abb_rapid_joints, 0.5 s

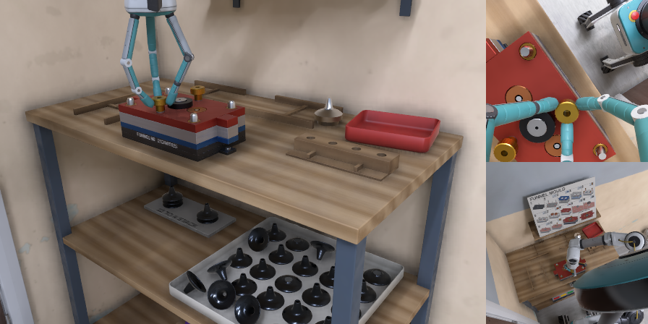R joints 134 19 -127 108 -60 60 127, 446 8 91, 0 0 -100, -54 84 0, 24, tips 0 -19 200, 16 10 200, -16 9 200. Torso joints 251. Base. Camera 12 -693 311, 62 68 -39, 74 -68 -2
MoveAbsJ [134.3,18.8,-127.4,108.3,-60.1,60.3,127.0], vmax, fine, tool0;
g_MoveTo 24.0;
Set_thumb [0.0,-18.8,199.9];
Set_index [15.7,9.6,200.0];
Set_middle [-15.6,9.0,200.0];
Set_torso [250.6];
Set_base [0.0,0.0,0.0];

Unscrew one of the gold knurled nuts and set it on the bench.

MoveAbsJ [131.0,20.3,-123.5,107.9,-63.5,63.6,100.1], vmax, fine, tool0;
g_MoveTo 6.9;
Set_thumb [0.0,0.8,192.3];
Set_index [-10.6,-5.6,187.8];
Set_middle [10.8,-6.2,187.8];
Set_torso [251.9];
Set_base [-0.1,0.1,0.0];
